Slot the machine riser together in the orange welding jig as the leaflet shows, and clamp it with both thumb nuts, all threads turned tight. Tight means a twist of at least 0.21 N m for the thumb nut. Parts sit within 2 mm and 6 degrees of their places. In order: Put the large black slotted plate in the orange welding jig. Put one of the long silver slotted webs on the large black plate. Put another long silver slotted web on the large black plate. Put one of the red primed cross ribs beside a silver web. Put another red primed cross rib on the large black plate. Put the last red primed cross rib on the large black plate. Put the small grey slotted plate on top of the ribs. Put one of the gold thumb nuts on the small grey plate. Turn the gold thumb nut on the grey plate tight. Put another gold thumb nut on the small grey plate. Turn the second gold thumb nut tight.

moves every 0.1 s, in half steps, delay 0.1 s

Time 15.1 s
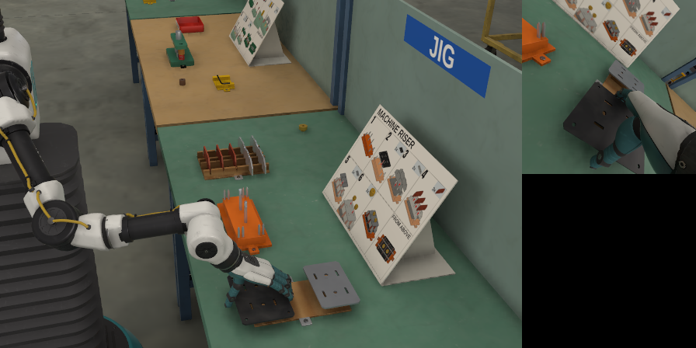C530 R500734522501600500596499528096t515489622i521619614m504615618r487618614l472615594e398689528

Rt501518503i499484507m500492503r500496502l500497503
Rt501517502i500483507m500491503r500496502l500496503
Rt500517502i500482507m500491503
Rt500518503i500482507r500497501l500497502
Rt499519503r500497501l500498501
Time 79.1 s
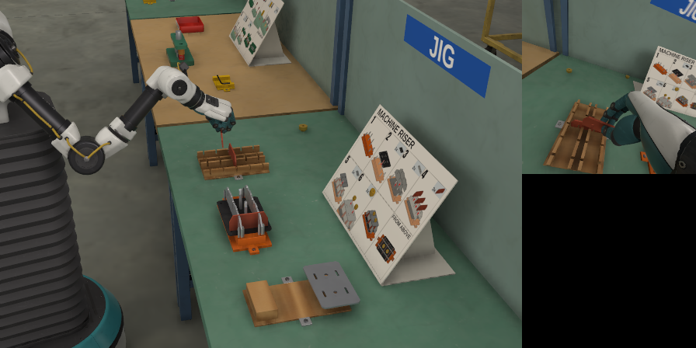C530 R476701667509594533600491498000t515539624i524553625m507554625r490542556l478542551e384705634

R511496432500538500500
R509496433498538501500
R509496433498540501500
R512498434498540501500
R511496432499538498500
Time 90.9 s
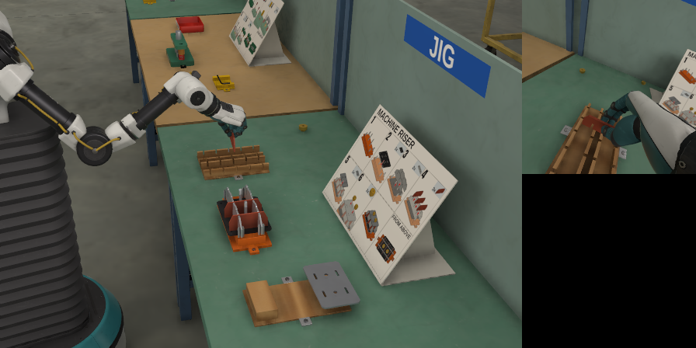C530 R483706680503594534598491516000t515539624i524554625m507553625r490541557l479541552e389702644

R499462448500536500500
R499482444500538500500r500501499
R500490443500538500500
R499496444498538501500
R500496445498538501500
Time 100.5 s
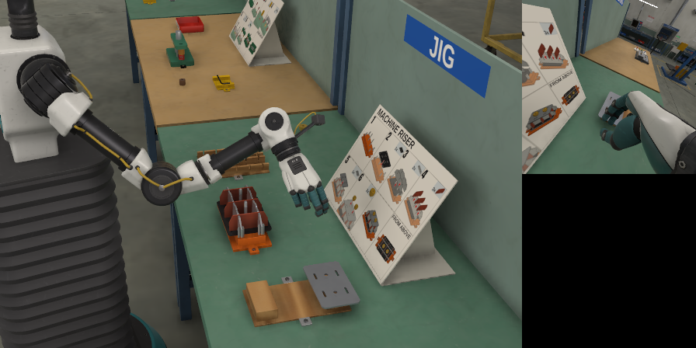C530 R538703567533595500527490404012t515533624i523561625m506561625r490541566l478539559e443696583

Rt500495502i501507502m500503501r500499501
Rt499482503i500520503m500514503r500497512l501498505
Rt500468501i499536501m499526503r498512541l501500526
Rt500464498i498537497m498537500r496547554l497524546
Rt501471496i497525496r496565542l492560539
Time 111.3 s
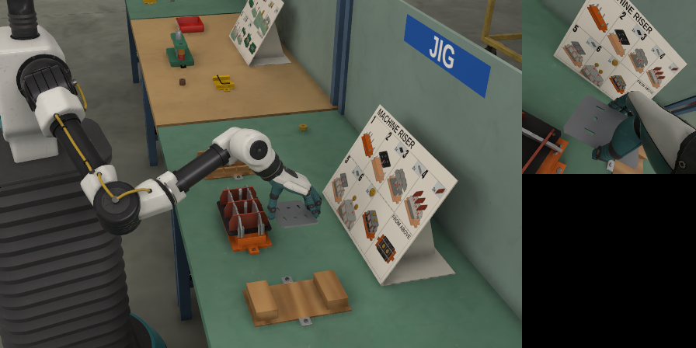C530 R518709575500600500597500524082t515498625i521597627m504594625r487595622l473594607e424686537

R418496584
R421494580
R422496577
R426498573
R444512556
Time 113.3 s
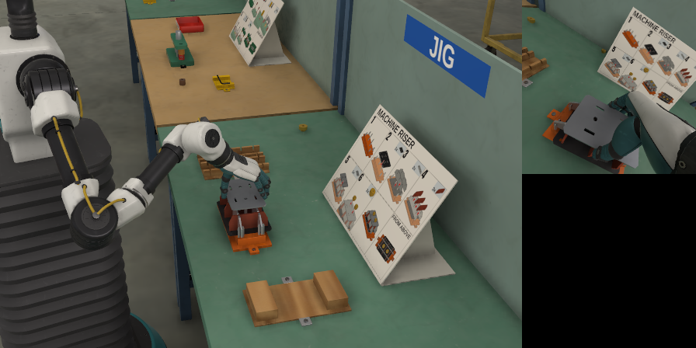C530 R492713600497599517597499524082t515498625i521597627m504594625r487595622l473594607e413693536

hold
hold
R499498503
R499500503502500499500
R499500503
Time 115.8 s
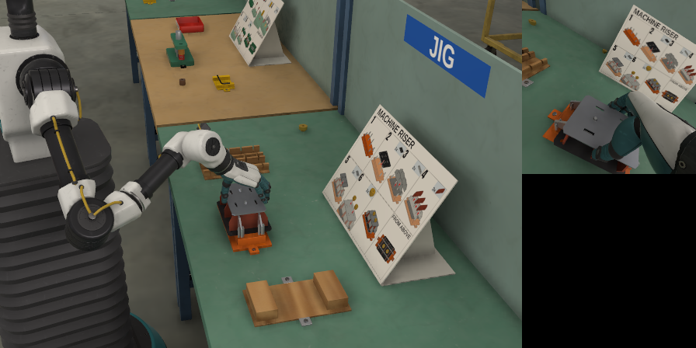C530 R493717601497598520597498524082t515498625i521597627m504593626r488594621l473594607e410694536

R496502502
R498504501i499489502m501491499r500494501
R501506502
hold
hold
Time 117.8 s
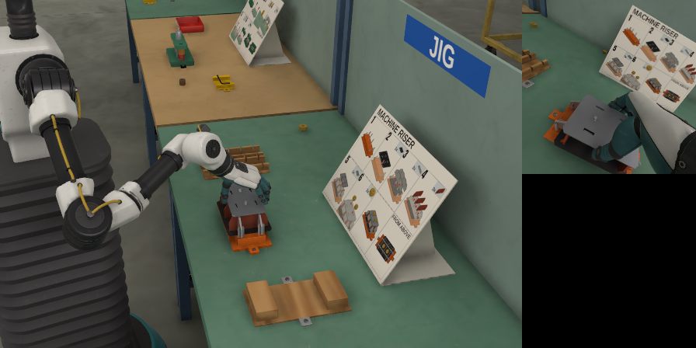C530 R493717601497598521597497525082t515498625i521597627m504594626r488594622l473594607e410692534

R501504502
R504500503
R501498502
hold
hold
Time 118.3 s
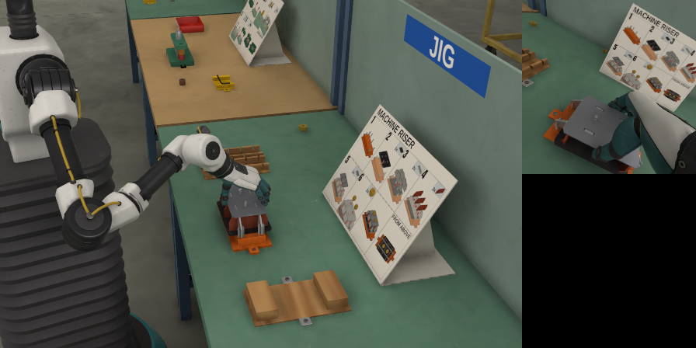C530 R493718601497598521597497524082t515498625i521597627m504594626r488594622l473595607e410693534

R501500502t499529500i499492502m500492500r500495501l499500500
Rt500510501i500497501m500497500r500498500l499500500
Rt500499500i500501500m500501500r500501500l500501500
Rt500497500i500502500m500503500r500503500l500503499
Rt500496500m500505500r500505500l500504498
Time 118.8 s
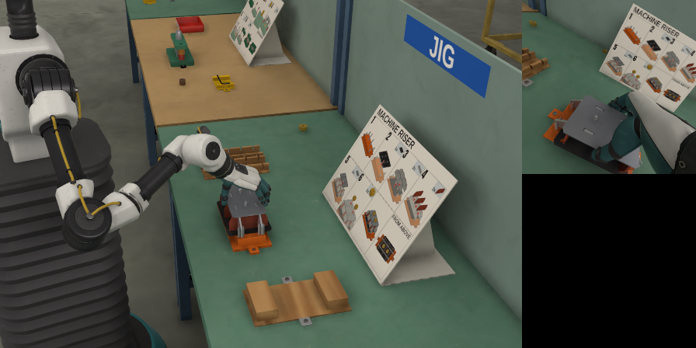C530 R493719601497598521597497524087t516495624i521598627m504595626r488596622l473595607e410693534

Rt499494499i500504499m500510500r500510500l499508496
Rt500495499i500506499r500508500
Rt500497499
Rt500499500i500501500m500501500
Ri500501500
R499494503
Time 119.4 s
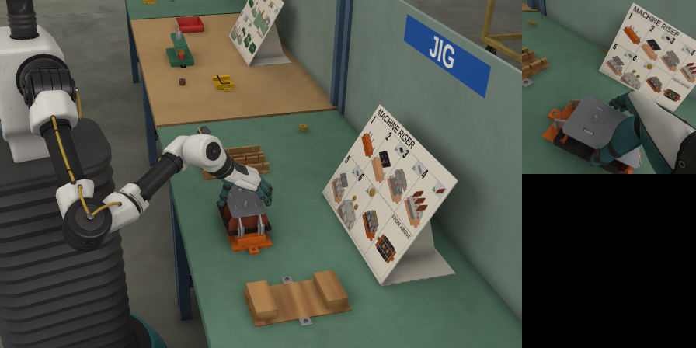C530 R493719601497598521597498524096t515489623i521603625m504605626r488605622l472603603e410693534

R499474503
R501450502
R510430497502506499500
R522424490504512498500
R542442481504522498500
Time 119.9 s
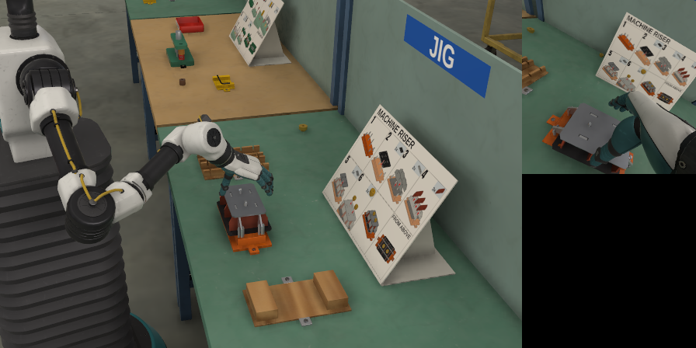C530 R495707599499597522598497520096t515489623i521603625m504605626r488605622l472603603e416677526

R557468475503530496500
R565490473504534498500
R564496471503534496500
R558500473503530496500
R550500475503528496500
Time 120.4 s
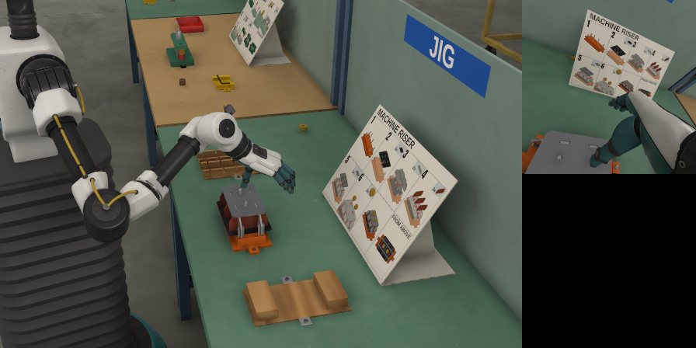C530 R511703592507597525600494493096t515489623i521603625m504605626r488605622l472603603e421691540

R538498481501520497500
R525498488501514497500
R513498495500508500500
R503498501500504500500
hold
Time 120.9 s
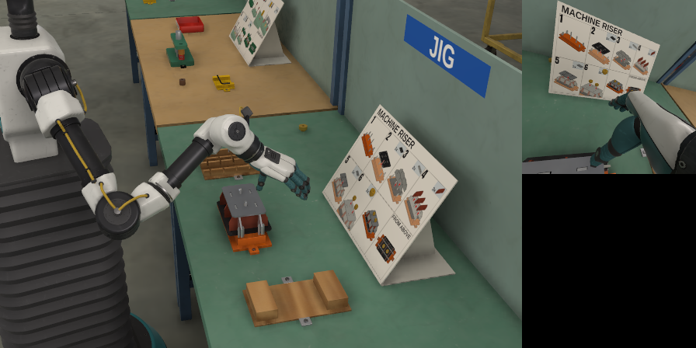C530 R517703589511596525598494482096t515489623i521603625m504605626r488605622l472603603e424695546

hold
hold
B500500502
B500499509
B500497519
B500495529
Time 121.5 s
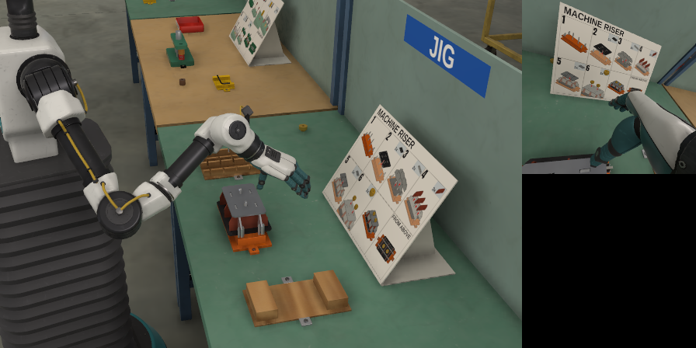C530 R518703593511596525598493484096t515489623i521603625m504605626r488605622l472603603e426696548

B501494539
B501494547
B501492557
B500491564
B501490570
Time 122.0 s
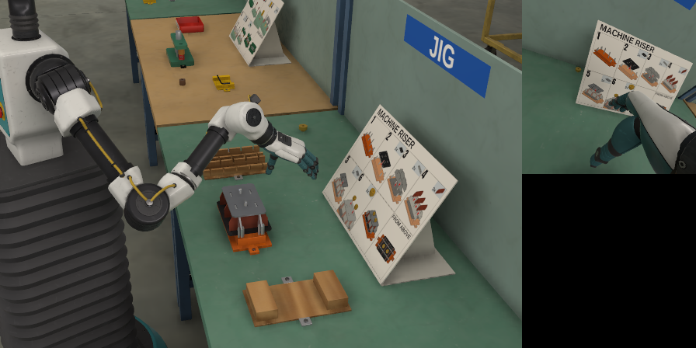C530 R524703615507596526600493500096t515489623i521603625m504605626r488605622l472603603e438696556

B501490575
B501489580
B501488583
B502488586
B502488586
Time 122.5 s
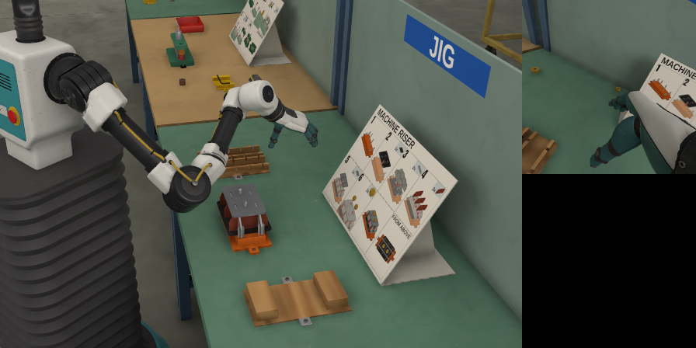C530 R525703662498596527595493530096t515489623i521603625m504605626r488605622l472603603e463696581

B501488584
B501488583
R497496499 B501489579
B501490575
B501491570
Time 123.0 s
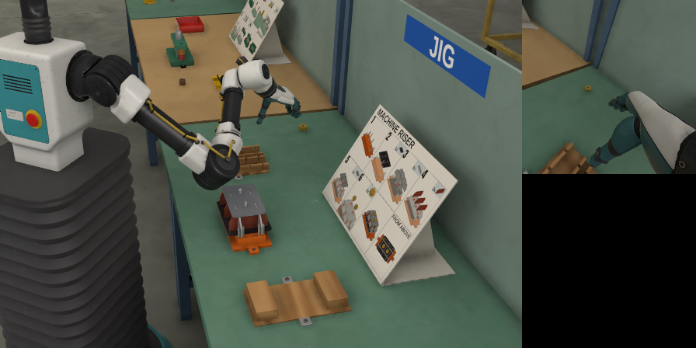C530 R513703703490596525582493556096t515489623i521603625m504605626r488605622l472603603e476696608

B501491562
B501492554
B501493546
B501495536
B500496527
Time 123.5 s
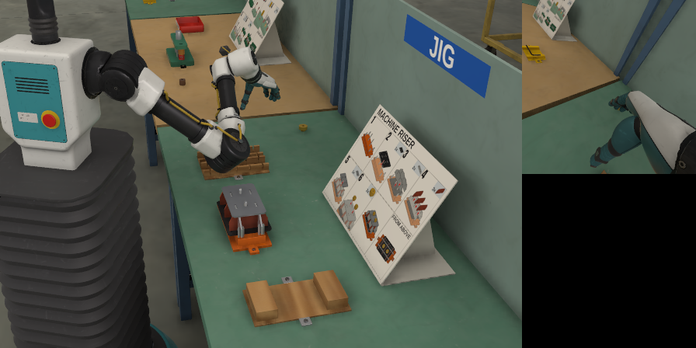C530 R499703728486596523571493571096t515489623i521603625m504605626r488605622l472603603e481696627

B500498517
hold
hold
hold
hold
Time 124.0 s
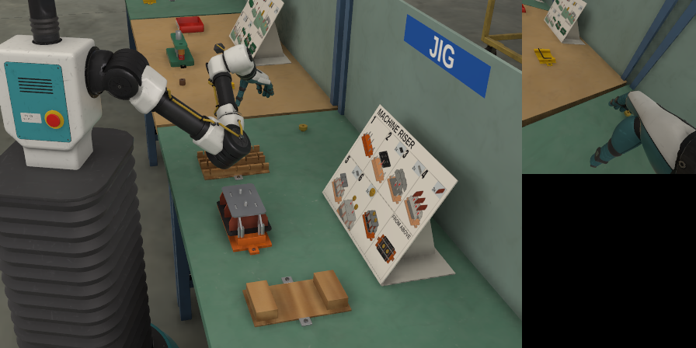C530 R496703731485596523568493573096t515489623i521603625m504605626r488605622l472603603e481696630

hold
Rr500497500
Rt500499500i501502500m501501500r500475499l501490504
Ri502503499m502501500r501445482l504461504
Ri502503499m502502499r502441457l507439483
Rt500499500r502461451l506448456
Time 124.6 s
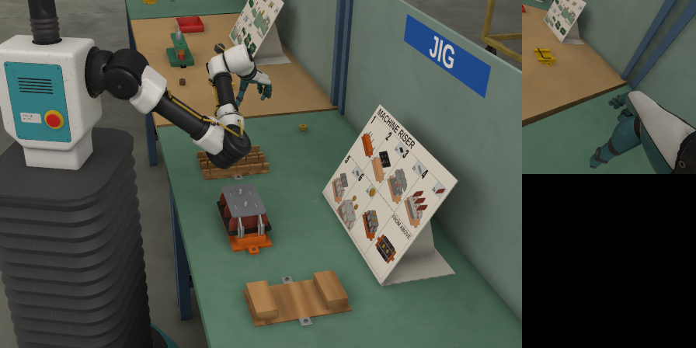C530 R496703731485596523568493573096t515489623i523605624m505606626r489552605l476563607e481696630

Ri501501500r501488465l502475455
Rl500497473
Rr500500496l500501491
R502496499500502500500t500511501i500494501m501492500r500500496l501501496
R519498494502512499500t500516501i500488501m501487500
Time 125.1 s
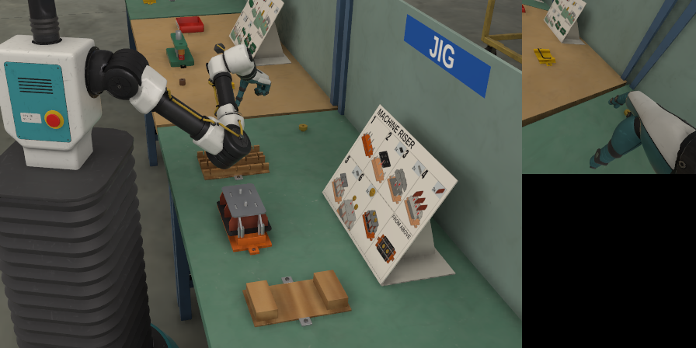C530 R496703731485596523569493572096t515490623i524604625m506605625r490539569l478539561e481696630

R542498486503522501500t500515501i500488500m500487500r500501497
R562500480505530502500t500513500m500487500
R573500476505536502500t500514500i500492499m500487500
R577500474505540502500t500513500i500488500m500488500
R575500475504542500500t500506500i500487500m500489500
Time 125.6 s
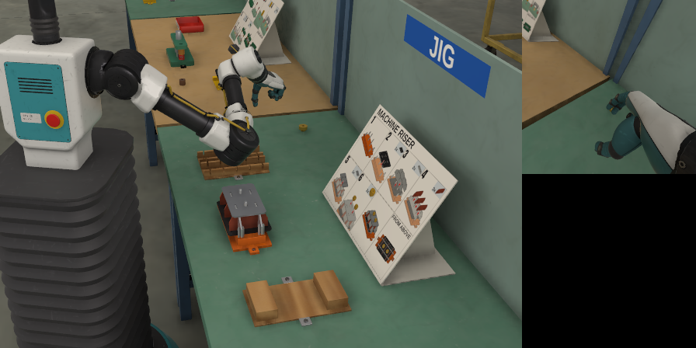C530 R512703727491595530586492551056t515514624i523586625m506583625r490540566l479539560e488688624

R574500473504542500500t500503500i500494500m500495500
R573500471504542500500i500495500m500496500
R572500469506540499500t500504500i500498500m500499500
R572502469507540501500t501514498i500493499m500494499r500500497l500500498
R569500469505540502500t500505500i500497500m500498500r500500499l500500499
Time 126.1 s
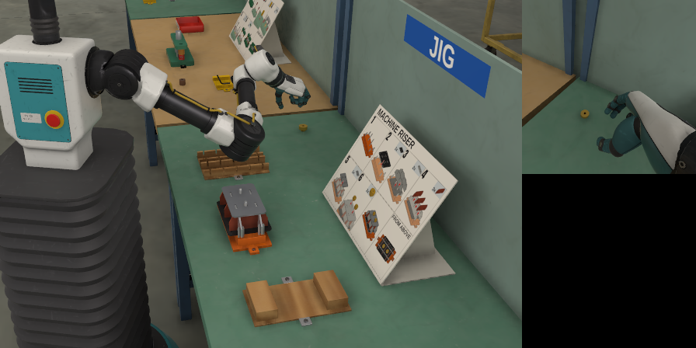C530 R532704720502593536598491517041t515520624i523576625m506576625r490540566l479539559e491684621

R566500466505542502500t500497500i501500500m500500501r500500501l500500501
R563500465504542500500i500502501r500500502l500500501
R562500464504542500500i500502500r500500501
R558500461504540500500m500501500
R557502459505540502500
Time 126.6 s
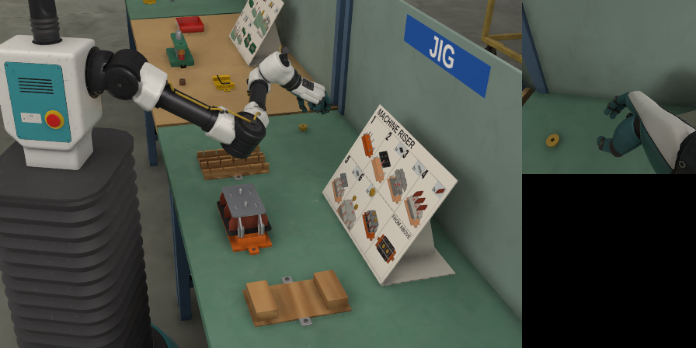C530 R550705712514592537598493481043t515518624i524576625m506576626r490540566l478539559e491684624

R551500456505540502500
R547500453504540500500
R544498451504542500500
R543502449505542502500
R541500450505540502500
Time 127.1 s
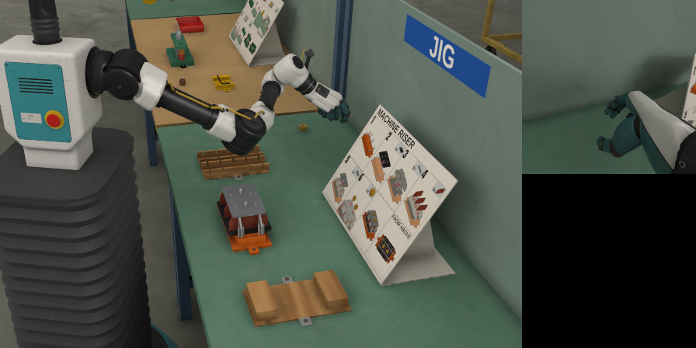C530 R563706700526590535585496447044t515518624i524576625m506577626r490540566l478539559e491682627

R542502447504540500500
R545506441504542500500
R548516435504538500500
R551526431503528501500
R553538430502518499500
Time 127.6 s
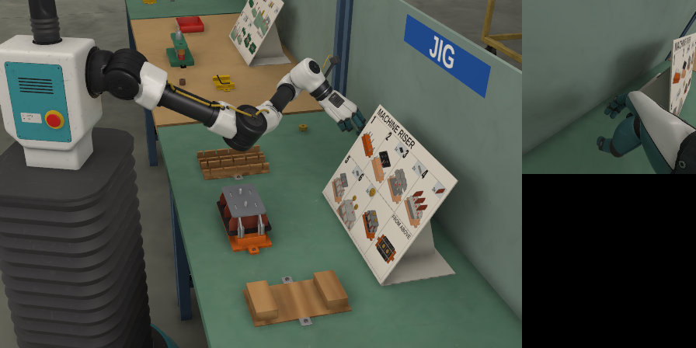C530 R577710685535589529564500423044t515517624i524576625m506577626r490540566l478539559e492681629

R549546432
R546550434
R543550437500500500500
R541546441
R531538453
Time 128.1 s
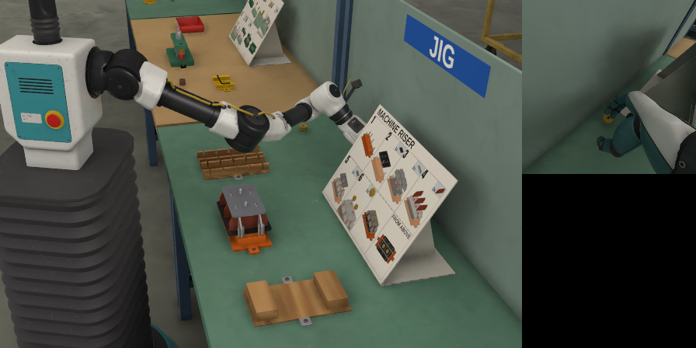C530 R590723669536589528561500421044t515517624i524576625m506577626r490540566l478539559e493679624

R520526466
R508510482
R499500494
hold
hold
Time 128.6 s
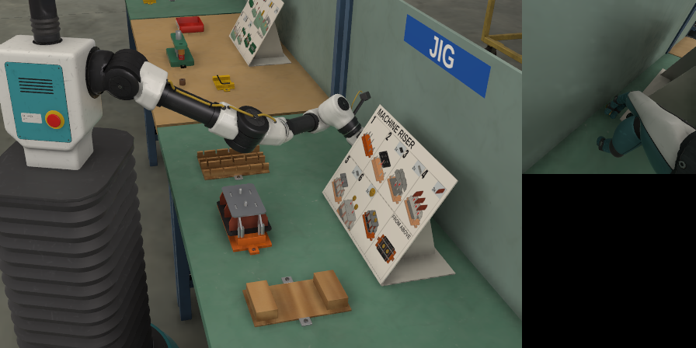C530 R593728665536589528561500421044t515517624i524576625m506577626r490540566l478539559e493680625

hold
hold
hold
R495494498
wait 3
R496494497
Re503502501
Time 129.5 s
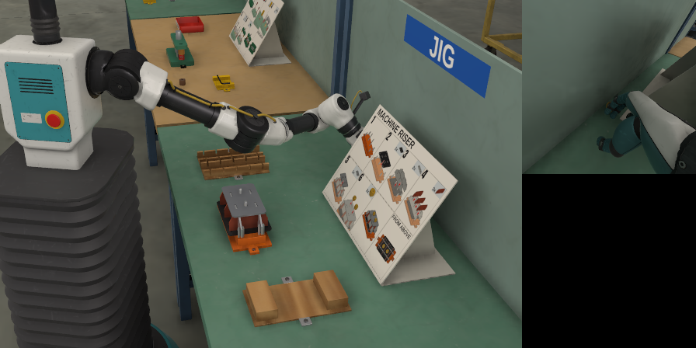C530 R593727665536589528561500421044t515517624i524576625m506577626r490540566l478539559e493680625

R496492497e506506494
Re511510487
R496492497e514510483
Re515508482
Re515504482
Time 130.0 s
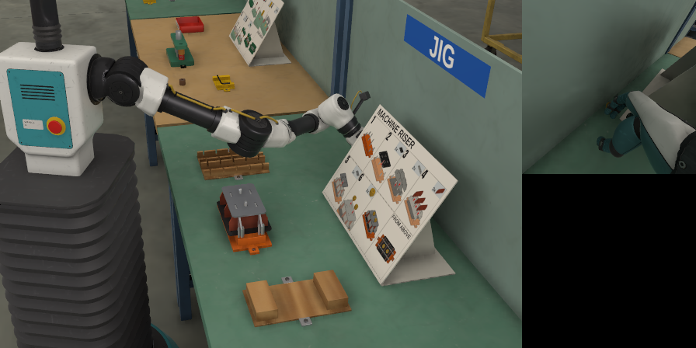C530 R593727665536589527561500421044t515517624i524576625m506577626r490540566l478539559e496681620

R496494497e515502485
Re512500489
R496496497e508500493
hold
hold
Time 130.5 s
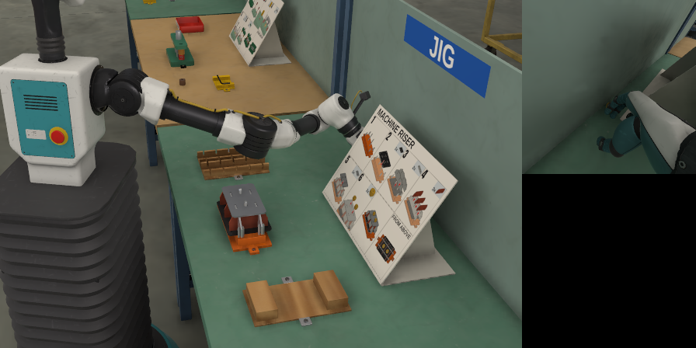C530 R593728665536589527561500421044t515517624i524576625m506577626r490540566l478539559e499680617

hold
hold
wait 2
R504496486502506499500t500503500i500499500m500498499
R513496474503514496500t500509499i500496500m500495499r500500498l500500499
R519498464503520494500t500503500i500499500m500498500r500500499l501500500
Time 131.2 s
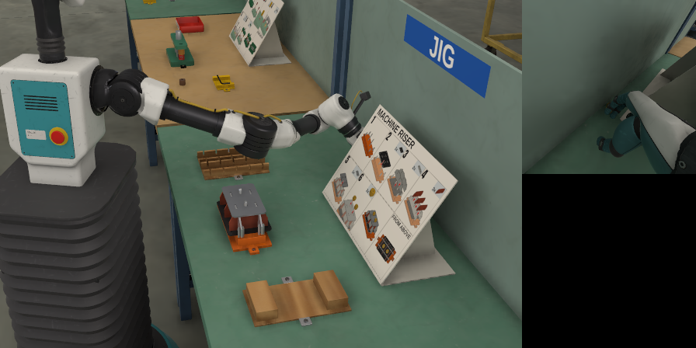C530 R595727664537589527559500419042t515519624i524576625m506576625r490540566l478539559e498682619

R522500461503520494500t500508499i500496500m500495500r500500498l501500499
R521498459503520494500t500496500i500501500m500501500r500500501l500500501
R518498463502518495500l500500501
R515498469502516495500t500495501m500503500
R509498479501512497500
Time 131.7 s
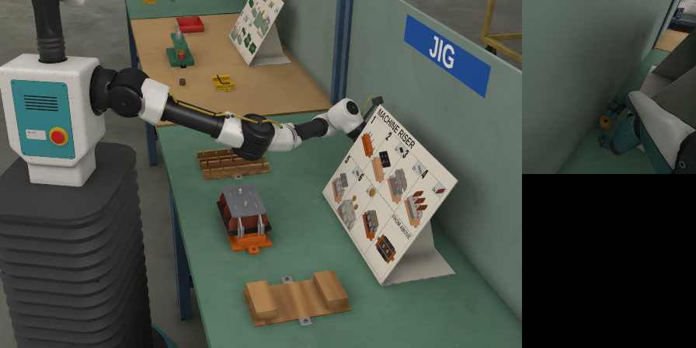C530 R601728655545586523545500411037t515522624i524574625m506573625r490540566l479539559e497685625

R500496488
hold
hold
hold
hold
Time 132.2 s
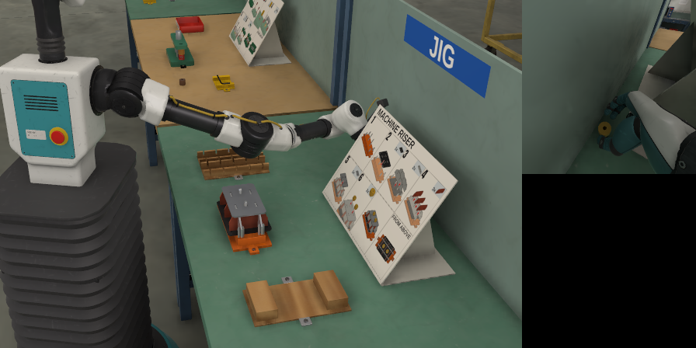C530 R603728653547586521541500409040t515520624i524575625m506575625r490540566l479539560e496686629

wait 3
R495508496
R499522494
R497528495
R495524498
hold
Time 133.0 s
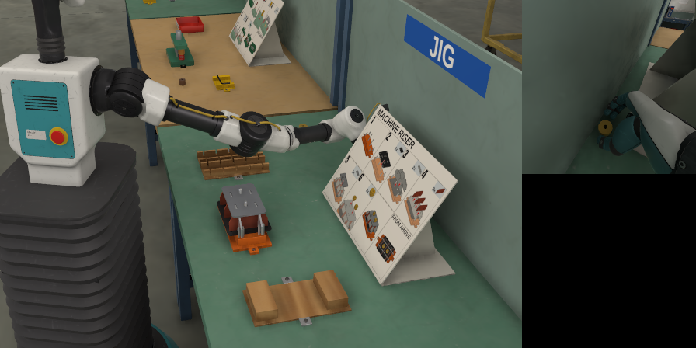C530 R604734652547586521541500409040t515520624i524575625m506575625r490540566l479539560e495688634

R492502498
hold
hold
Rt500506500i500490500m500490501
hold
Rt500506500i500495500m499495500
